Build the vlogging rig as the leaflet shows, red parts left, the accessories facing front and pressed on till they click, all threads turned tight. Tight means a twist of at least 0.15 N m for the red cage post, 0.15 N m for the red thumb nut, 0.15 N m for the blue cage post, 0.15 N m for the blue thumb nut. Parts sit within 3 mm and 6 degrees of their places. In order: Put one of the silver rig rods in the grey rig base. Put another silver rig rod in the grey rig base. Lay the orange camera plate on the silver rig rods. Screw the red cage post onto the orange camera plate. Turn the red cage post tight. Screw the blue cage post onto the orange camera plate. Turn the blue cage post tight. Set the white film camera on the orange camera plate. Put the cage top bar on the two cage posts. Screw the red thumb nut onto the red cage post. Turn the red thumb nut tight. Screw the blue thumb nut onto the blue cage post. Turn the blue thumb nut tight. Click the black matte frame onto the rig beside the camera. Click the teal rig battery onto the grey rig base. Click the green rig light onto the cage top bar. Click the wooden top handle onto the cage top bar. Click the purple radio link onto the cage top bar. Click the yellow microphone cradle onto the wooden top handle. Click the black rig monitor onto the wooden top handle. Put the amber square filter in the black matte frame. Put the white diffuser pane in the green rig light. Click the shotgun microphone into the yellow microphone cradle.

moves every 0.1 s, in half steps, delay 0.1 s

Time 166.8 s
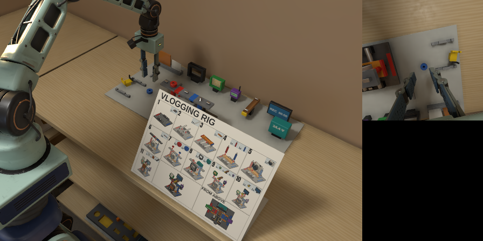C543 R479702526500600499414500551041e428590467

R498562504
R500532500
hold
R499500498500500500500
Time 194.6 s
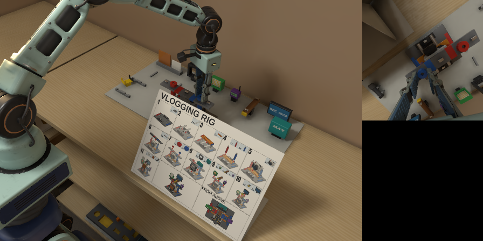C543 R529685480501600501455500589025e451584452

R496498498501618502500
R496498498500618500500
R498498497500618500500e488522523
R498498497501620502500
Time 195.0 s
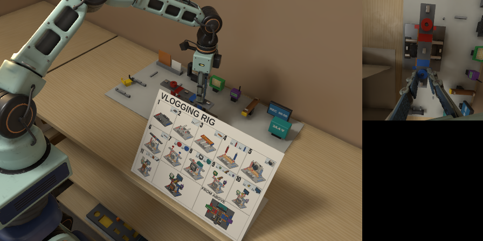C543 R528686480500600500539500592025e448588457

R498498497501620502500
R500498496500620500500e489522520
R498498497498620501500
R496500498498618501500
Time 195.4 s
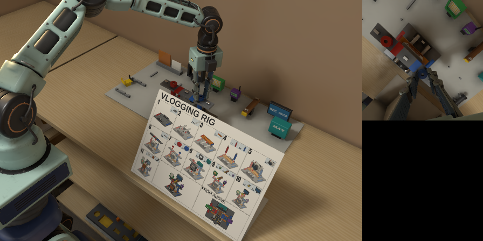C543 R528685479499600500596501528026e446593461

R496500498500620500500
R497500499500594500500e491516512
R497500499500546500500
hold
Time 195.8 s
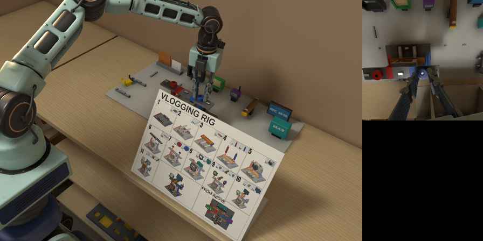C543 R528685479499600500590501456026e445597464

hold
R498500501500500500511
hold
hold
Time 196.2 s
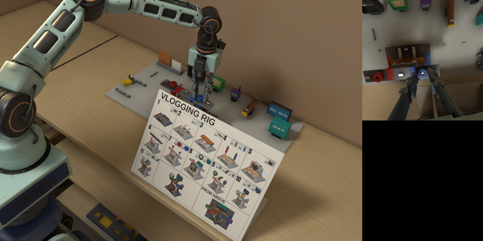C543 R528685479499600501589501454033e444597464

hold
R502496499500498500500
R501478509502490499500
R500462521503476498500
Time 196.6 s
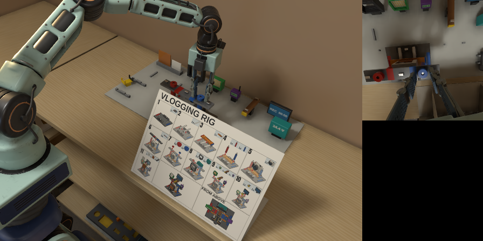C543 R528685479499600501590501456037e444597464

R499470538504454495500
R501490553503438494500e497498502
R500506560505430493500e499506505
R501512562504428491500
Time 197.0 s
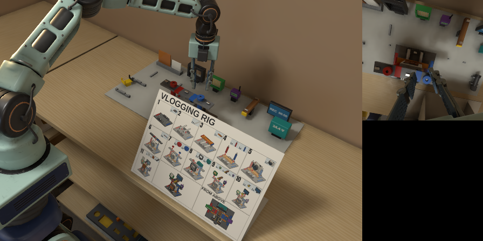C543 R528680489502600504600498492037e443594463

R501514564505422488500
R500516572504414486500
R501520578503410485500
R502520580502408483500
